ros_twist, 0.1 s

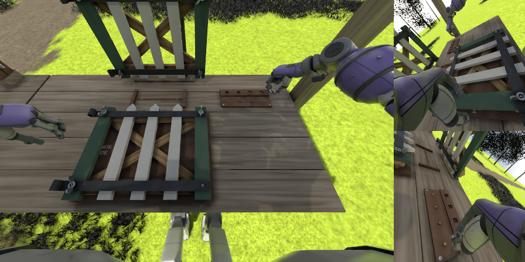R 593 -336 910, 1 0 -100, 70 72 0, 7, tips 15 31 124, 16 61 125, 7 44 63, -10 42 56. L 312 430 991, 0 0 -100, -50 87 0, 36, tips 15 -21 124, 24 -72 126, 6 -72 125, -10 -40 66. Base. Head 0 60. Camera 139 0 1331, 50 0 -87, 0 -100 0

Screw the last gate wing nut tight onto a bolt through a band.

right_twist: {linear: {x: -0.001, y: -0.003, z: 0.116}, angular: {x: 0.00, y: 0.00, z: 0.00}}
right_gripper: {position: 0.000}
right_thumb: {thumb_x: 0.000, thumb_y: 0.000, thumb_z: 0.000}
right_index: {index_x: 0.000, index_y: 0.000, index_z: 0.000}
right_middle: {middle_x: 0.000, middle_y: 0.000, middle_z: 0.000}
right_ring: {ring_x: 0.000, ring_y: 0.000, ring_z: 0.000}
left_twist: {linear: {x: 0.000, y: 0.000, z: 0.000}, angular: {x: 0.00, y: 0.00, z: 0.00}}
left_gripper: {position: 0.036}
left_thumb: {thumb_x: 0.000, thumb_y: 0.000, thumb_z: 0.000}
left_index: {index_x: 0.000, index_y: 0.000, index_z: 0.000}
left_middle: {middle_x: 0.000, middle_y: 0.000, middle_z: 0.000}
left_ring: {ring_x: 0.000, ring_y: 0.000, ring_z: 0.000}
cmd_vel: {linear: {x: 0.000, y: 0.000}, angular: {z: 0.00}}
head: {pan: 0.00, tilt: 0.00}
